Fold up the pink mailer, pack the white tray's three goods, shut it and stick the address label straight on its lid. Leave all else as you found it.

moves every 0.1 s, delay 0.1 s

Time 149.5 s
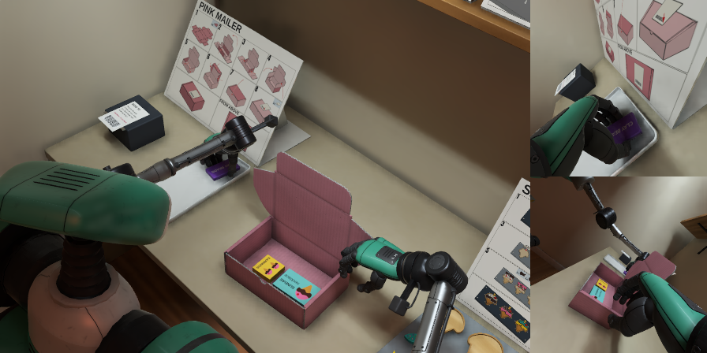C543 R544774475472593525431463561026t515526625i521567625m504568625r487568622l472570609e541755378 L473807594500600502558502419044t516480624i521422625m504421625r487420622l472418609e425752514

Lt500501500m500505500r500505500l500507500
Lr500505500l500507500
Lm500505500r500505500
Lt500498500i500501500m499500500
Lt500493500i500503500m499500500
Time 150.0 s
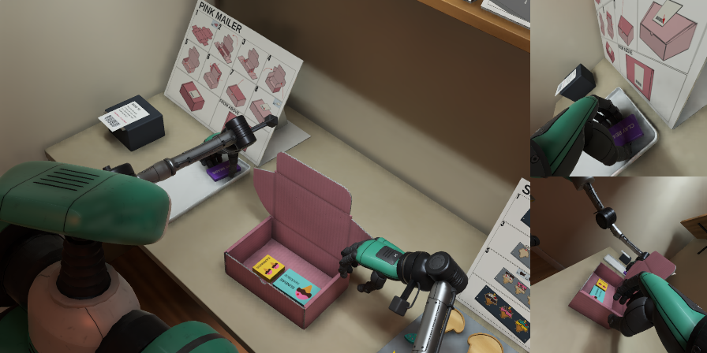C543 R544774475472593525431463561026t515526625i521567625m504568625r487568622l472570609e541755378 L473806594499600502558502419046t515485624i521421625m504426625r487427622l472426609e425752514

Lt501489499i500505500m500501500
Lt500488498i500505499m500502499r500502500
L500499500t500489498i500506499m500506499l500501500
L500492500r501503499l500503500
L500484499
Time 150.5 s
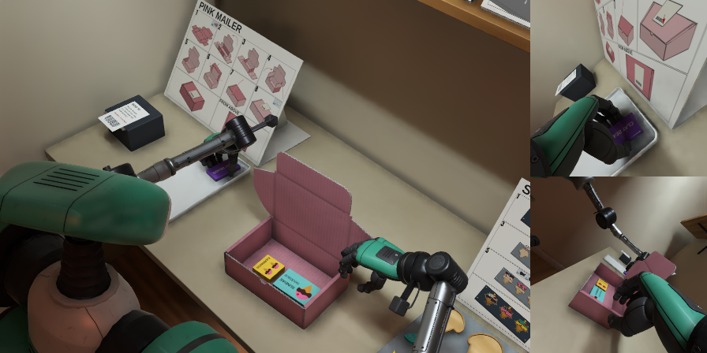C543 R544774475472593525431463561026t515526625i521567625m504568625r487568622l472570609e541755378 L473806594499600502558502419041t516481624i521424625m504425625r487427622l472426609e425752514

L499475499e493493507
L500469500r500501500e493490508
L500465500
L500465498
L499464494500503500500
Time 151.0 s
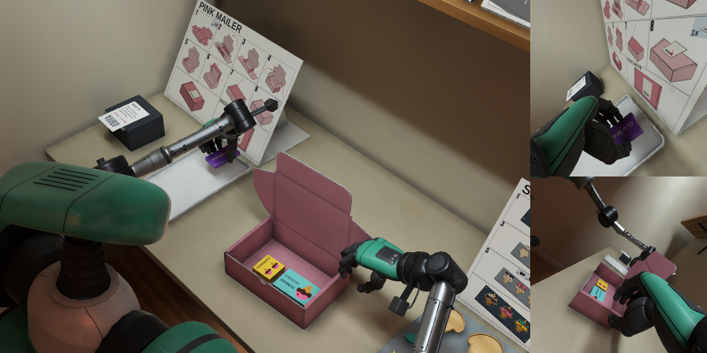C543 R544774475472593525431463561026t515526625i521567625m504568625r487568622l472570609e541755378 L473791594500600502558502419041t516481624i521425625m503426626r488428621l472429609e422747518

L498465487500506500500
L496475476499511500500
L495486467499516500500
L494495463499518501500t499489498m501505498
L494499462499518501500
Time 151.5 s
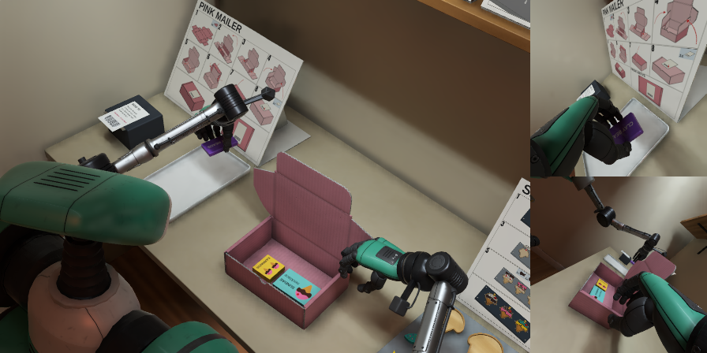C543 R544774475472593525431463561026t515526625i521567625m504568625r487568622l472570609e541755378 L472777583500600502542502409041t516481624i521425625m503426626r488428621l472429609e407754520

L495500462499518500500
L495500462499518500500
L496500462498518501500e473506499
L497500462498518501500
L498500461499518500500
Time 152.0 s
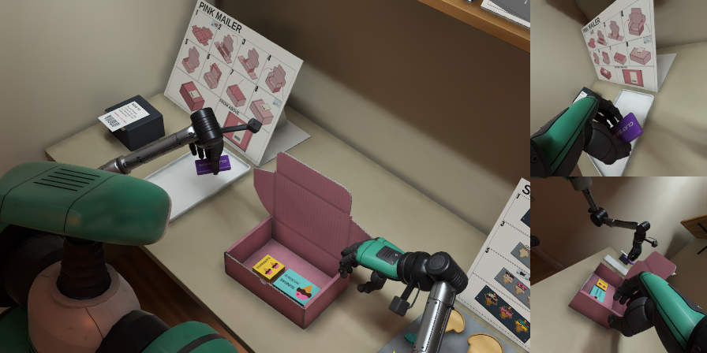C543 R544774475472593525431463561026t515526625i521567625m504568625r487568622l472570609e541755378 L469777565500600502513502401041t516481624i521425625m504426625r488428621l472429609e394759519

L499500461499518500500
L503500460499518500500
L509500459499518500500
L517501457499517500500
L523502455499517500500
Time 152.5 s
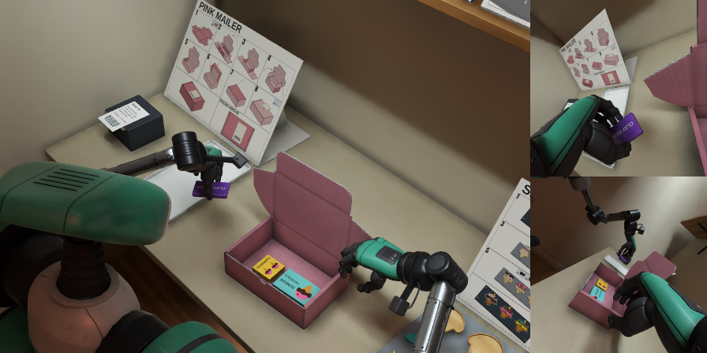C543 R544774475472593525431463561026t515526625i521567625m504568625r487568622l472570609e541755378 L472777541501600502476502403041t516481624i521425625m504426625r488428621l472429609e387762517

L530502457499516500500e522505497
L536502460499514500500e530504497
L540502462500512499500e536504494
L542503464500510499500e538504492
L542503466500509499500
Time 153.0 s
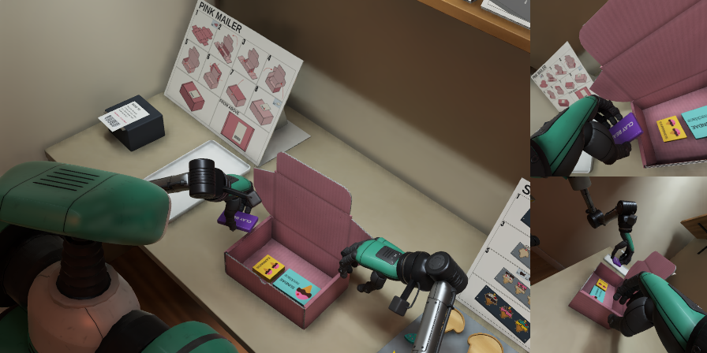C543 R544774475472593525430463561026t515526625i521567625m504568625r487568622l472570609e541755378 L491778519501600501451501413041t516481624i521425625m504426625r488428621l472429609e404765514

L542504466500510500500
L543503466500510499500
L542504467500509499500
L534509474500507499500
L524513481500506499500
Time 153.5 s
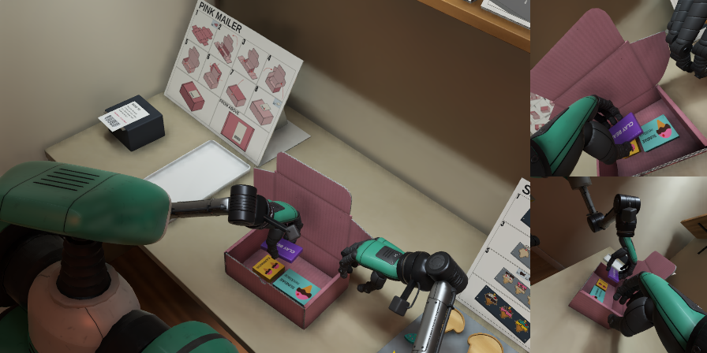C543 R544774475472593525430463561026t515526625i521567625m504568625r487568622l472570609e541755378 L512780502501600501438501422041t516481624i521425625m504426625r488428621l472429609e420765508

L512510490
hold
hold
hold
L500516500e495503501
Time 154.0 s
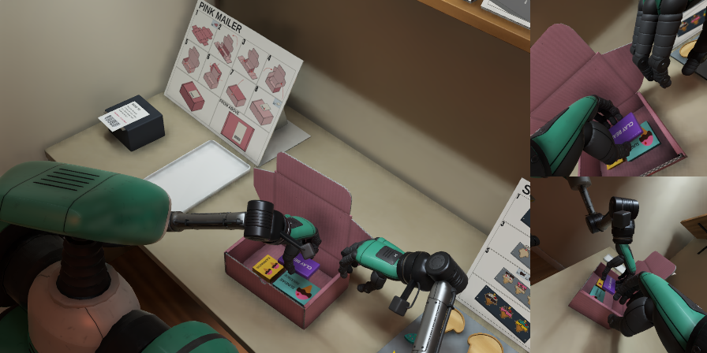C543 R544774475472593525431463561026t515526625i521567625m504568625r487568622l472570609e541755378 L518784497502600501434502425041t516481624i521425625m504426625r488428621l472429609e425766505

L500531500
L500535500
L500531500
L499523500
L499515500
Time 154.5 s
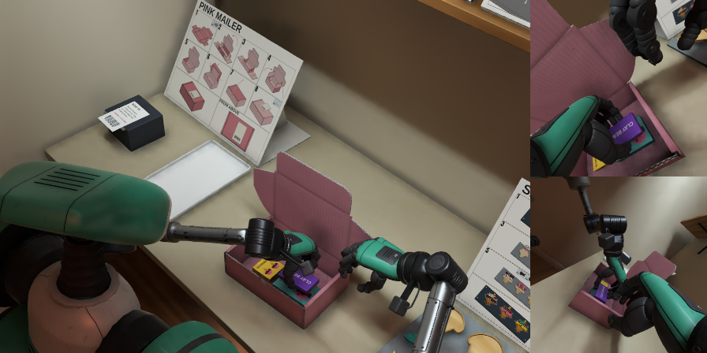C543 R544774475472593525431463561026t515526625i521567625m504568625r487568622l472570609e541755378 L519798497502600501434502425041t516481624i521425625m504426625r488428621l472429609e421770504

L500507500
L500502500
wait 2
Lt499494499i500502500m500503499
Lt499500500i500500501m500500501r500501500
Lt500501500i500499500m500499500r500499500l500499500
Lt500501500i500498500m500498500r500498500l500498500
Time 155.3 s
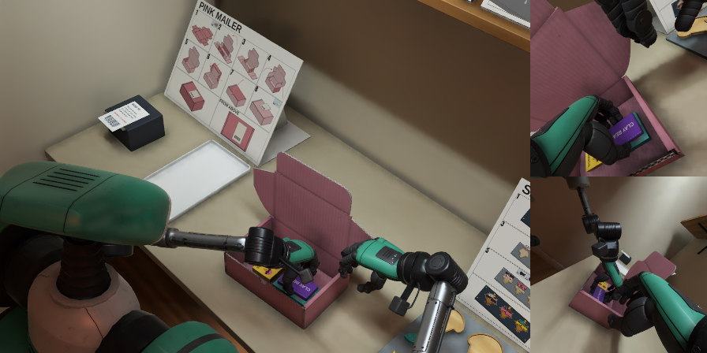C543 R544774475472593525431463561026t515526625i521567625m504568625r487568622l472570609e541755378 L519802497502600501434502425043t515483624i521424625m504425626r488427621l472429609e420771503

Lt500502500i500497500m500498500r500497500l500497500
Lt500503500i500497500m500497500r500497500l500496500
Lt500505500i500495500m500494500r500492500l500490500
Ll501492500
hold
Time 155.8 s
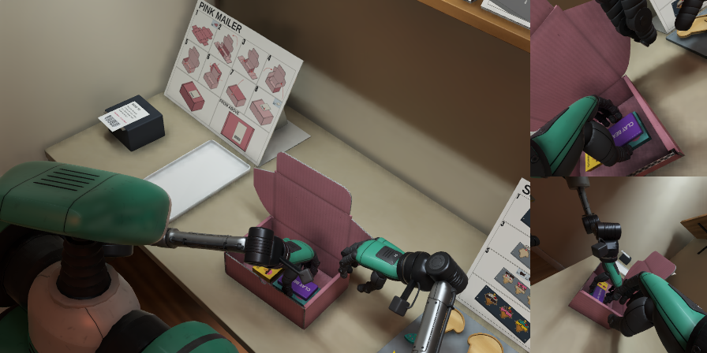C543 R544774475472593525431463561026t515526625i521567625m504568625r487568622l472570609e541755378 L518802497502600501434502425053t515487624i521419625m504420625r488420621l472420609e420771503

Ll500497500
R494504502497500497500 L500494500
R483513506493500492500 L500483500
R475518510490500489500t500499500i500501500m500501500r500501500 L500470500l500499500
R473519511489500488500 L499460500e510485507
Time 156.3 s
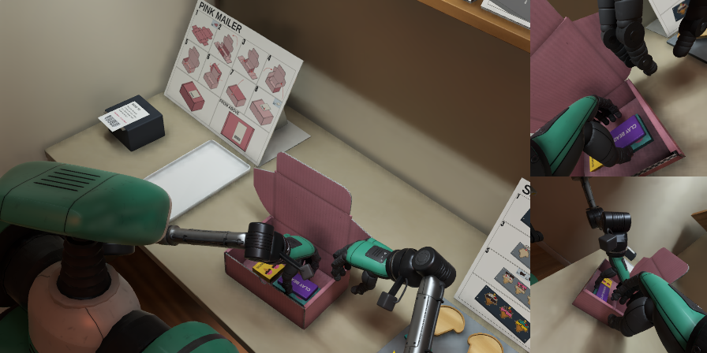C543 R540778477480596518428472564026t515526625i521567625m504568625r487568622l472570609e541755379 L519797497502600501434502425056t515489624i521418625m504418625r488418621l472416609e421771503

R473520510489500487500 L499455500e512482508
R473520510489500487500 L499453501501500500500e512480508
R480515508491500490500 L498452502502500499500t500497500i500501500m500501500r500502500l500503500e511477510
R490506503 L496449504502500498500t500493500i500504500m500502500e509477510
R498501500 L494450506503500498500t500495500i500505500m500505500r500504500l500504500e507477510
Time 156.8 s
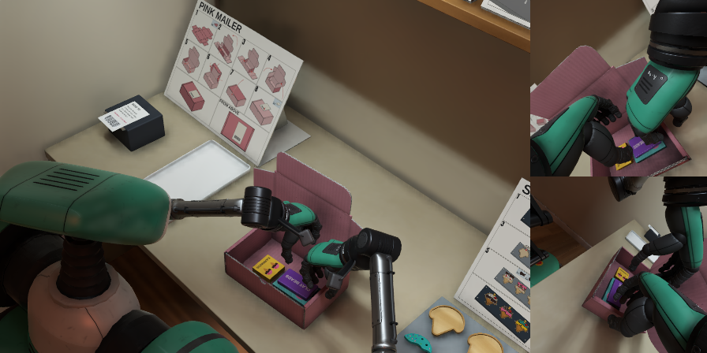C543 R528787481500600500425500566027t515526625i521568625m504568625r487569622l472570609e541755386 L517769499504600503434505425052t516486624i521419625m504419625r488419621l472417609e427758509

L494450506503500497500t500497500i500502500m500502500l500503500e505469514
L494450507503500497500i500502500m500502500l500503500e504468513
L494449507504500497500i500501500r500504500l500503500e505472508
L495450508504500497500t500496500i500503500m500502500r500506500l500505500e506475505
L498453510504500497500t499499500i500502500m500502500r500501500l500503500e506476504
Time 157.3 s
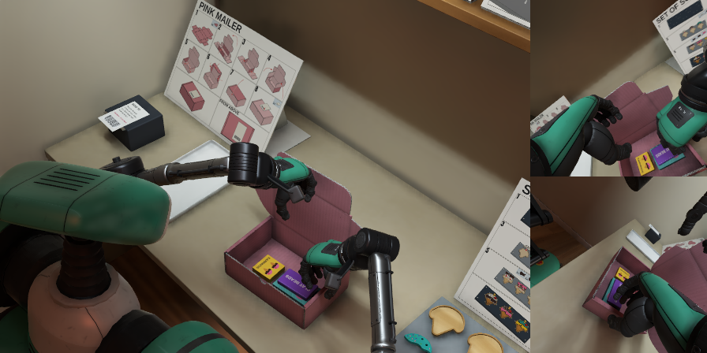C543 R528787481500600500425500566027t515526625i521568625m504568625r487569622l472570609e541755386 L515742503510599510435514426044t516482624i521423625m504422625r488425621l472423609e430743514

L505463516504500497500t499496500i500505500m500505500r500505500l500505500
L514478524504500496500t500496500i500505500m500505500
L522492528505500496500t500496500i500505500m500505500r500505500l500505500
L525501529505500496500t500496500i500505500m500505500r500504500
L520505522503500496500t500496500m500504500r500502500
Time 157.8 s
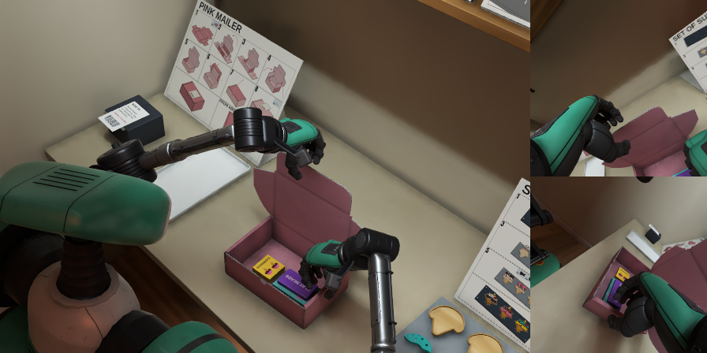C543 R528787481500600500425500566027t515526625i521568625m504568625r487569622l472570609e541755386 L521731514515597517436523427033t515477624i521430625m504429625r488430621l472429609e432737515

L509504510m500501500
L502501502501500499500t500499500m500501500
Lt500498500i500502500m500501500
Lt500499500i500501500
Li500499500
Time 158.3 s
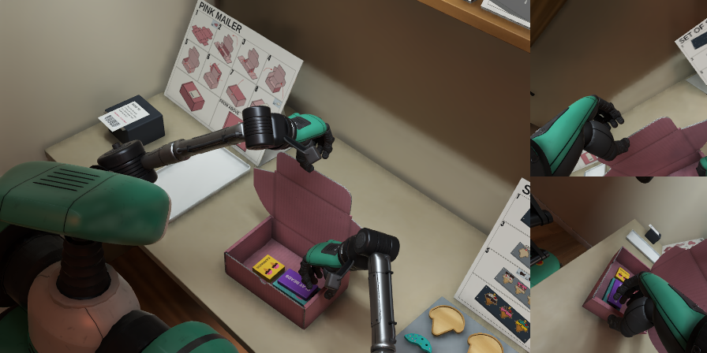C543 R528787481500600500425500566027t515526625i521568625m504568625r487569622l472570609e541755386 L525732518518597519436526427026t515473624i521434625m504432625r488432621l472430609e432737515

Li500499500
L500501499
hold
hold
hold
R499509500m500499500 L499509499t500498500i500501500m500501500r500502500l500502500
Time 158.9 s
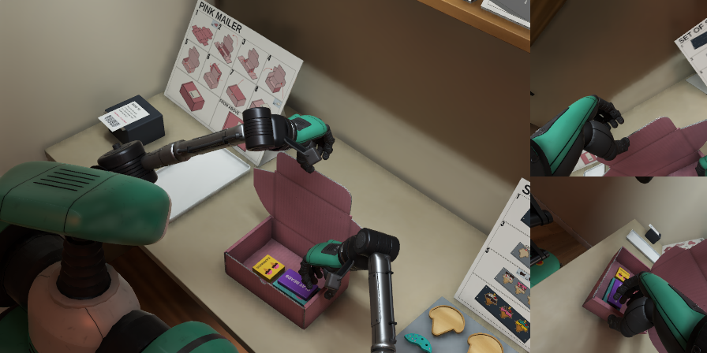C543 R528787481500600500425500566027t515526625i521568625m504568625r487569622l472570609e541755386 L525733518518597519436526427026t515473624i521433625m504432625r488432621l472430609e432737515

R499519500t500501500i500499500r500499500 L499520499t500493498i500504499m500502499r500504500l500504500
R499524500 L499524499t500499500i500502500m500501500
R499521500 L499522499500501500500t500493498i500504499m500502499e492510502
R499513499 L499513499t500501501i500500501m500501501
L499504499t500498500i500501500m500501500
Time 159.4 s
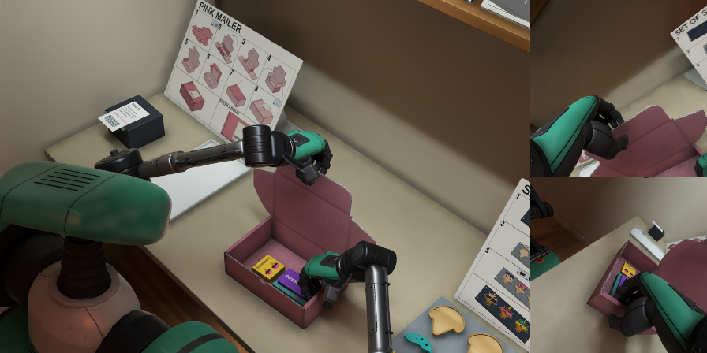C543 R528797481500600500425500566026t515526625i521567625m504568625r487568622l472570609e539758386 L525743518518597519436526428017t515468623i521437625m504435625r488436621l472434609e429742515

Lt501491497i500505498m500503499
Rt500503500i500498500m500497500r500497500l501497500 Lt500498501i500503500m500505500r500503500l501503500
Rt500506500i500495500m500495500r500495500l501495500 Lt499500502i500502501r500504500l501505500
Rm500495500r500495500l500495500 Lt499502502i500501501m500504501r500504500l500505500
Rt500505500i500495500m500495500r500495500l500495500 Lt500496500i500504500m500505500r500504500l500504500
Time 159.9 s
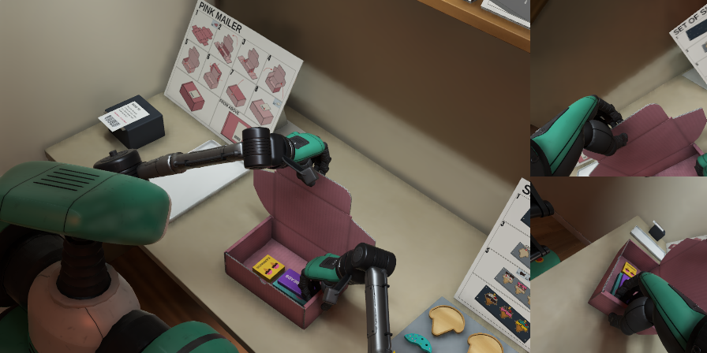C543 R528797481500600500425500566017t515531625i521563625m504563625r487563622l473566609e539758385 L525743517518597519436526428011t515466625i521440625m504440625r488439621l473438609e428743515

Rt500505500i500495500m500495500r500495500l500495500 Lt500494500i500505500m500505500r500504500l500505500
Rt500505500i500495500m500495500r500495500l500495500 Li500505500m500506500r500504500l500505500
Rt500503499i500499499m500499499l500496500 Lt500495500i500505500m500505500r500505500l500505500
Rt501508497i500496499m500498499r500495500l500495500 Lt500500499i500505500m500503500r500505500l500499500
Rt501515494i499493497m500496498r500497499 Lt501490496i500503498m500502498r500506500l500501500
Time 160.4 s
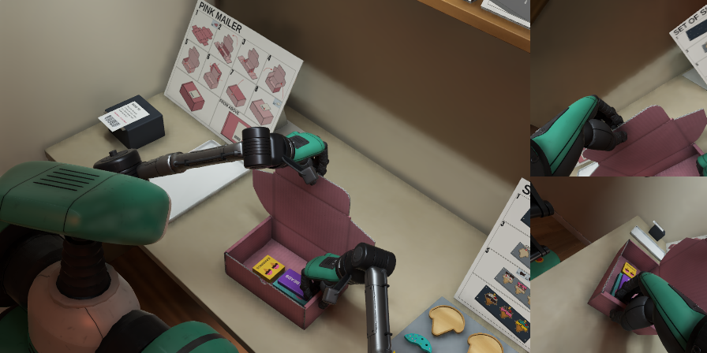C543 R528797481500600500425500566008t515536624i521559625m504559625r487558622l472559609e539758385 L525743517518597519436526428001t515462625i521446626m504446626r488445622l472444609e428743515

Rt502519493i499490497m500495498r501496498 Lt502481492i499506496m500503497r500502499
Rt502519492i499491496r501495498 L499500499501499499500t503473489i499509495m500505497r500503499
Rt502520492i500490497m500494498r501496498l501498499 L494500494505499495500t503476490r501504498l501502499
Ri500491497 L488501488510500490500
Rm500495498 L485503485513500488500t502478491
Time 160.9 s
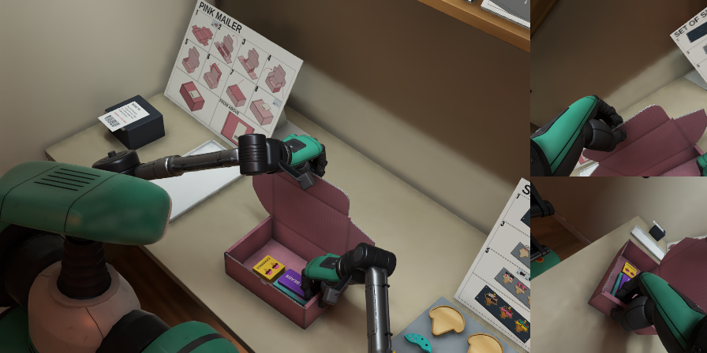C543 R528797481500600500425500566004t515538624i521557625m504557625r488557622l472557609e539758385 L523743515524593526438536430000t515459624i521446625m504446625r487446622l472443609e425745516

Rt502518493i499492497r500497499l500499500 L487503486513500488500
Rt502516494i499493497m501496498 L491505490513500488500l500502500
Rt501515495 L494507493513499488500
Rt501514495i500494498m500497499 L496509496513499488500e486509502
L497513498512499488500l501504499e486509502
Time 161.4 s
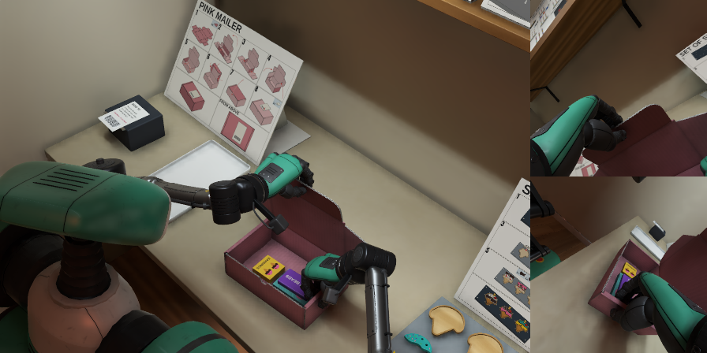C543 R528797481500600500425500566005t515537624i521557625m504557625r487557622l472557609e539758385 L519744511542578547448563442000t515459624i521446625m504446625r488445622l472442610e418751518

L498518499512499488500e486512500
L499523499512499488500e487515498
L499527500512499488500i499512496m501507497r501507497l501506498e488516497
Rt502513496i500494498l501498499 L499527500512500488500e490515496
Rt502512496i500495498 L499525500512500488500t502480491i499512495m501508496l500501500e493514495
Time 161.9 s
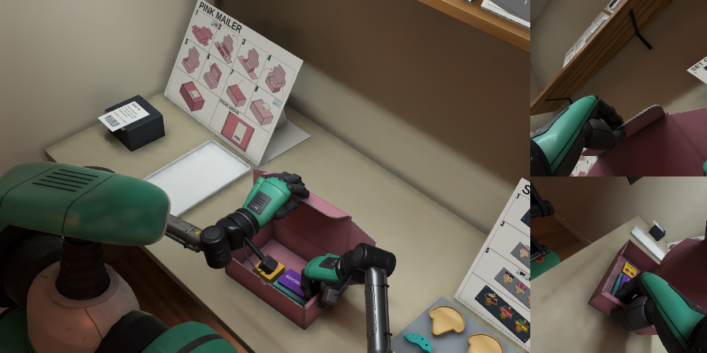C543 R528797481500600500425500566005t515537624i521557625m504558625r487557622l472557609e539759385 L518751510557552563465585461000t515458624i521446625m504445626r488446622l473446609e411756518

L500525500512499488500e496513493
Rt501512496l501499500 L501526502512499488500e500512492
L502525503511500490500t502477490i500509496m500506497r500504498
L500512500502500498500
L498498498492500507500
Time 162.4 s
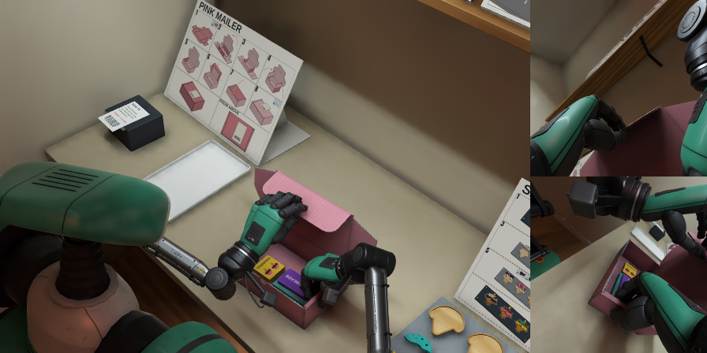C543 R528797481500600500425500566005t515537624i521557625m504558625r487557622l472557609e539758385 L518759509565524572484597482000t515459624i521445625m504443625r487445622l473446609e409763515

L496490497488500511500t503478491i499511496m500510497l500501500
L496487497487500512500
L496486497487499512500
Rt501509497i499496499m500498499r500498499 L496486496488499510500t502484494i500508497m501506498r501504498
Rt500503499i500499500m500499500r500499500l500499500 L498491498493500506500t500494498i500502499m500501499r500501500
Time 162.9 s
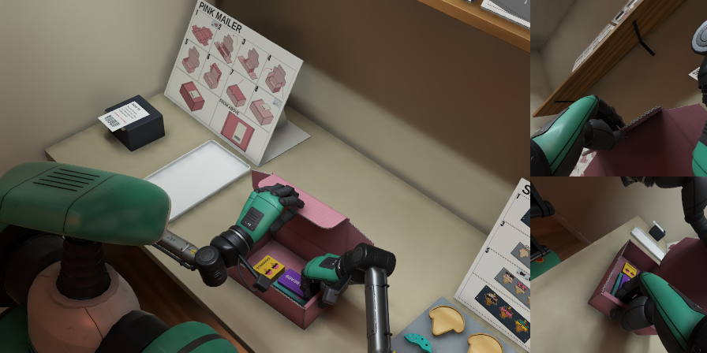C543 R528797481500600500425500566005t515537624i521557625m504558625r487557622l472557609e539758385 L515754507559548565468588464000t515459624i521446625m503445626r487446622l473447609e409760516

Rt500499500i500501500m500501500r500501500l500501500 L499496500t500500499i500499500m500499500r500499500l500499500
Rt500499500m500501500r500501500l500502500 L500499500t500501500i500498500m500498500r500498500l500498500e502496502
Rt500498500i500502500m500502500r500502500l500502500 Lt500501500i500498500m500497500r500498500l500497500
Rt500498500i500502500m500503500r500503500l500503500 Lt500502500i500497500m500497500r500497500l500497500
Rt500494500i500506500m500506500r500507500l500507500 Lt500506500i500494500m500494500r500494500l500494500
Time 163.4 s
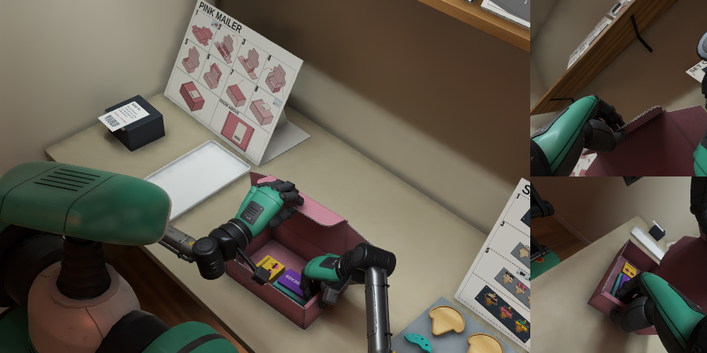C543 R528797481500600500425500566010t515535624i521560625m504560626r487559622l472559609e539759385 L515752506557553563465585461004t515461624i521443625m504442626r487443622l473444609e410759517

Rt500493500i500506500m500506500r500507500l500509500 Lt500509500i500490500m500493500r500492500l501493500
Li500493500l500493500
Li500497500l499494500
Li500502500l499496500
Li500502500
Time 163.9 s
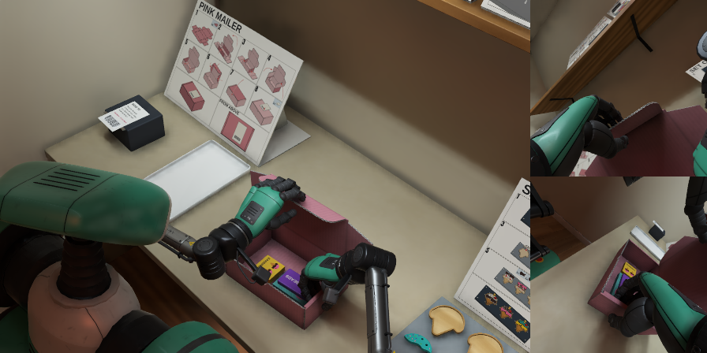C543 R528797481500600500425500566023t515527624i521566625m504566626r487567622l472568609e539759385 L515752506557553563465585461021t515470624i521435625m504434626r487435622l473434609e410759517

hold
hold
R500486500t500499500i500501500m500501500l500501500 L494491494499500502500t500502500i500499500m500499499r500499500l500498500
R500471500500501500500r500501499 L488483489497500503500t500503500i500497500m500498499r500497500l500497500
R502465499500505502500 L484480490494500502500t500503500
R504467499500509504500r500501500e506488496 L483483496492501502500i500499500
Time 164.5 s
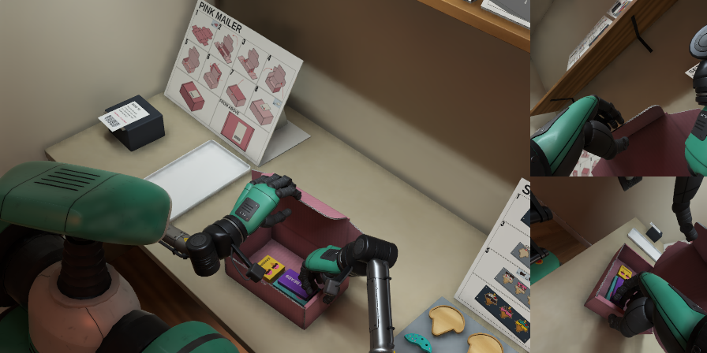C543 R528789481500600500426500567025t515527624i521567625m504567626r487567621l472569609e540757386 L512748503556556561463583458024t515472624i521433625m504433625r487433622l473431609e410758517

R507474498500512506500 L485489505490501502500
R508480498500515507500 L487495511489501501500
R508485498500517507500 L487499514488502501500
R508486497500517508500 L487499515488502501500e476495506
R508487497500517508500 L487500516488501501500e477494506
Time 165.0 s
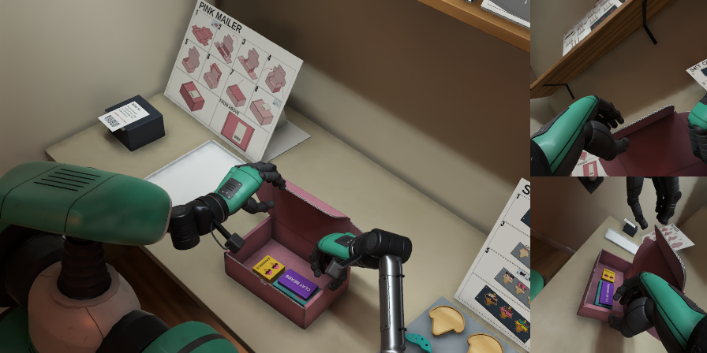C543 R531778480488599502447492585025t515527624i521567625m504567626r487568622l472569609e542753381 L504744507556569546459572443026t515473624i521433625m504433625r487432622l473430609e403757519

R508487497500517508500 L488500516488501501500e477495504
R508488497500517507500 L488501516488502501500e476496503
R508487497500517507500 L488500516488502501500e475494503
R508487498500517508500 L487501516488502501500
R508487498501516508500 L487499516488501501500
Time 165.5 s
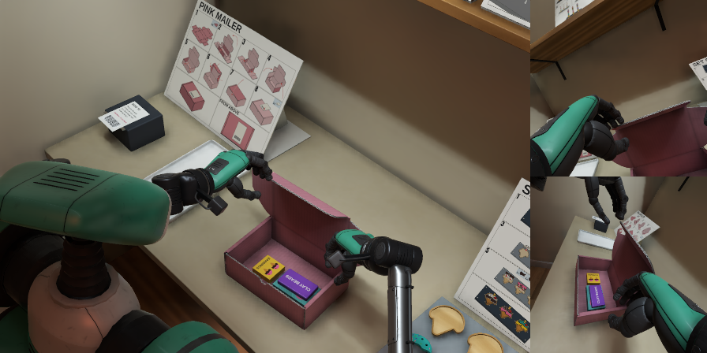C543 R536769479474596509482486597025t515527624i521567625m504567626r487568622l472569609e542750372 L496745516556579526456555429026t515473624i521433625m504433625r487432622l473430609e387754522

R508488497500516507500 L488500516488501501500
R508487496500517507500 L488501516488502501500
R508487496500517507500 L488501516488502501500
R508487497500517508500 L488501516488501501500
R508487497500517508500 L488501517488501501500
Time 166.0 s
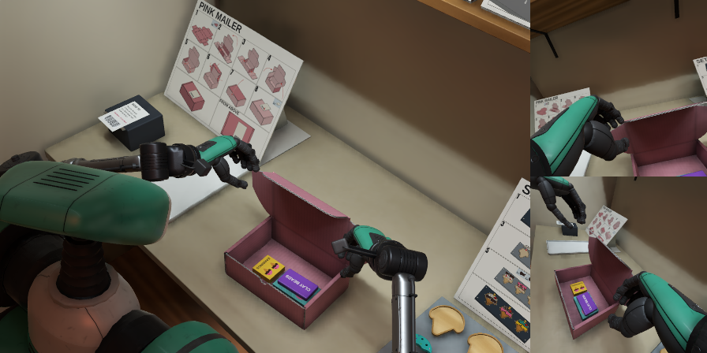C543 R539763477466592518512485598025t515527624i521567625m504567626r487568622l472569609e542747366 L490746523556583507453538420026t515473624i521433625m504433625r487432622l473430609e377751521

R508488497500517507500 L488501516488502501500
R507488497500517507500 L488501516488502501500
R507487497500517508500 L488501516488501501500
R507487497501516508500 L488502517488501501500
R508488497501516507500 L490502518488502501500
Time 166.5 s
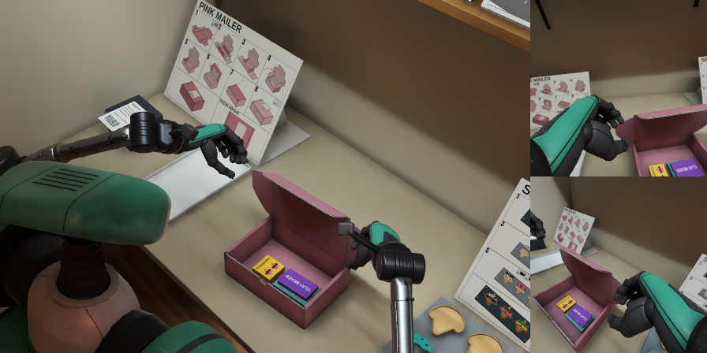C543 R543756476461587531544489589025t515527624i521567625m504567626r487568622l472569609e542743360 L484746531554583486450518415026t515473624i521433625m504433625r487432622l473430609e367746520

R508489498500517507500 L493504519488502501500
R509489500500517508500 L497507520489501501500
R510491503500517508500 L504509519492501500500e506502502
R511494507500516507500 L510511517494501500500e512505503
R512500514500513506500 L515511513e516507504
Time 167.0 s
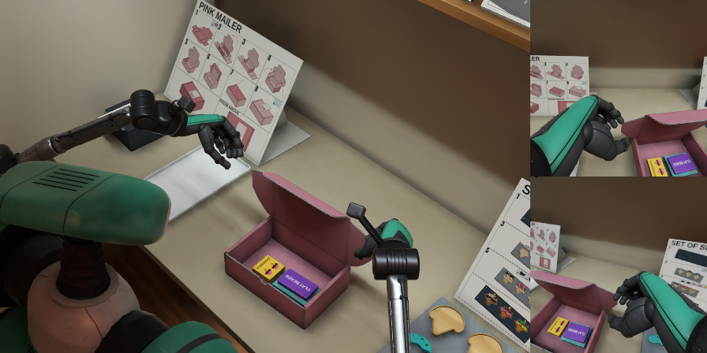C543 R549750478461580545573497568025t515527624i521567625m504567626r487568622l472569609e542741359 L483750541553579468447500415026t515473624i521433625m504433625r487432622l473430609e367746520

R514507521500509504500 L516510511
R513513525e504510525 L517511510
R511513525500501500500 L516509509
R506509515 L509506505
hold
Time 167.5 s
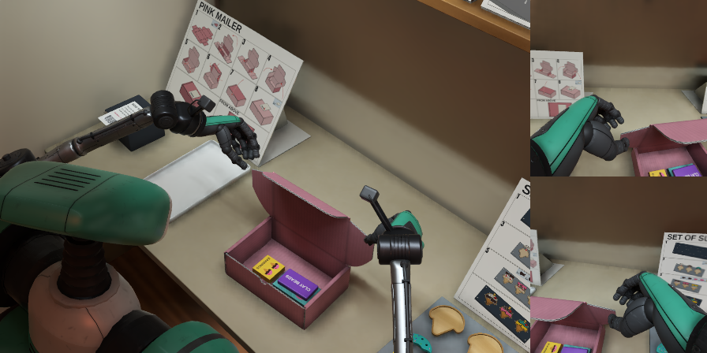C543 R555756489461579548578500562025t515527624i521567625m504567626r487568622l472569609e544746370 L491756546553578467447500415026t515473624i521433625m504433625r487432622l473430609e375749521

L499499499
R499499499
L500500500
hold
L500500501
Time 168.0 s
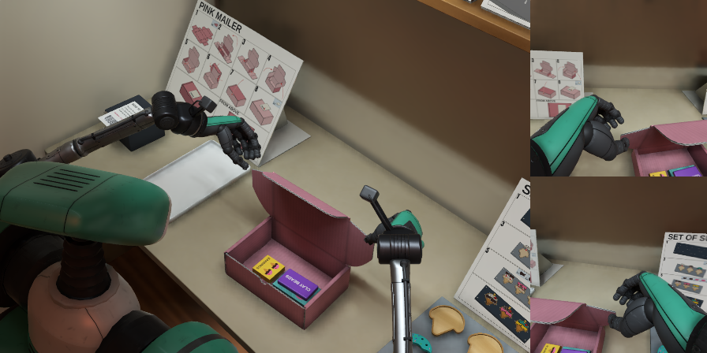C543 R555755489462579548578500562025t515527624i521567625m504567626r487568622l472569609e544746370 L491756546553578468448500415026t515473624i521433625m504433625r487432622l473430609e375749521

R501500500
hold
hold
hold
R496508504t500501500m501499500r500498500l500499500 L503508497t500498500r501502500l500502500
R493516508t501505499i500498500m501498499r500496500l500497500 L506516494t501494499i500503500m500501500r501504500l500504500
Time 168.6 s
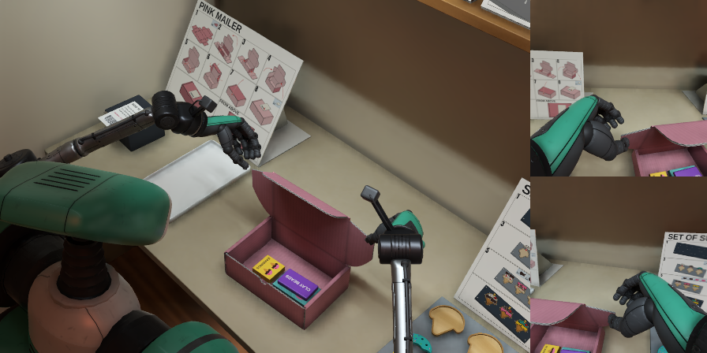C543 R555756489462579548578500562025t515527624i521567625m504567626r487568622l472569609e544746370 L491756546553578468448500415026t515473624i521433625m504433625r487432622l473430609e375749521

R492520509t500503500i500496500m500496499 L507520493500499499500t500497500i500504500m500504500
R493518508501500499500t500503500i500499500m500499500 L507518493t500497499i500501499m500501500
R495511505t500499500i500499500m500499500 L504511495t500500501i500501500m500501500
Rt500501500i500499500 L501503498t500499500i500501500
R500500500t500505499i500496500m500499500 Lt500496499i500504500m500501500
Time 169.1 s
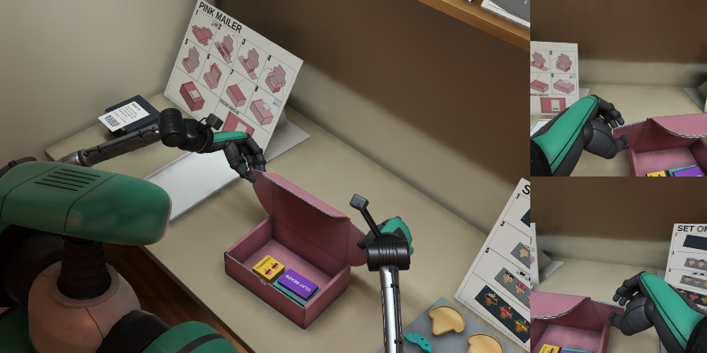C543 R552764493462579549578499563019t515530624i521564625m504564625r487564622l472567609e543750372 L494764544554578468448501414019t515469624i521436625m504435625r488436622l473434609e375753520

Rt500503500m500496500r500497500l500497500 L500500500t500498500i500503500m500504500r500503500l500503500
Rt500502500i500496500m500496500r500495500l500494500 Lt500497500i500504500r500506500l500505500
Rt500501501i500496500m500496500r500494500l500494500 Lt500498501i500504501m500504501l500505500
Rt500502501i500496500m500496500r500494500l501494500 Lt500497500i500504500m500504500r500506500l500505500
Rt500503500i500495500m500496500r500494500l501494500 Lt500497500i500505500m500505500r500506500l500505500
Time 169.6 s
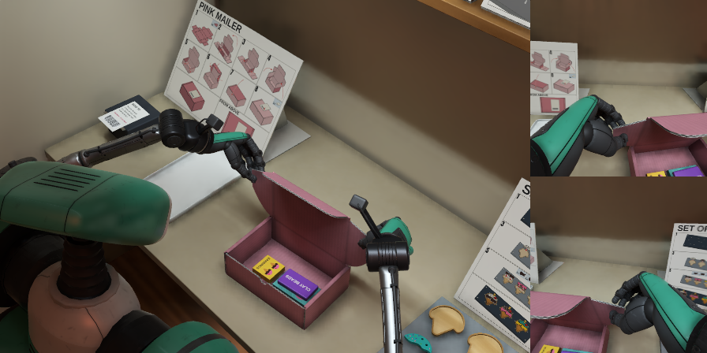C543 R552764493462579549578499562010t515534624i521558625m504560625r487559622l472560610e543750372 L494764544554578468448501414010t515465624i521441626m504439626r488441622l473439609e375753520

Rt500504500i500495500m500495500r500494500l500494500 Lt500496500i500506500m500506500r500506499l500505500
Rt500505500i500495500m500495500r500495500l500495500 Lt500496500i500505500m500505500r500505499l500505500
Ri500496500m500495500 Lt500496500i500505499m500506499
Rt500502499i500499499m500500499r500497500l500497500 Lt500498499i500502499m501501499r500504500l500505500
Rt500506498i499498499m500499499 Lt500494498i500504499m501501499
